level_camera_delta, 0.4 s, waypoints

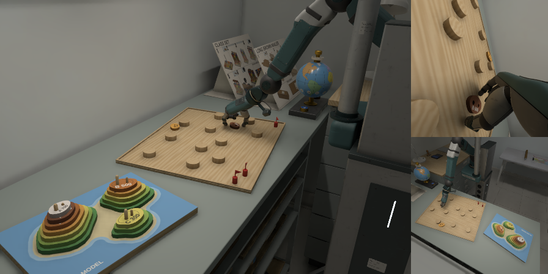R 130 519 1308, 3 89 45, -100 0 7, 36, tips 14 12 124, 14 82 125, 6 43 74. Base. Camera 541, 1 40 91, 100 -3 0

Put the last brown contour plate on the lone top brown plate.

R500503500500500499479t501515500i501485500m500500500 B500500500
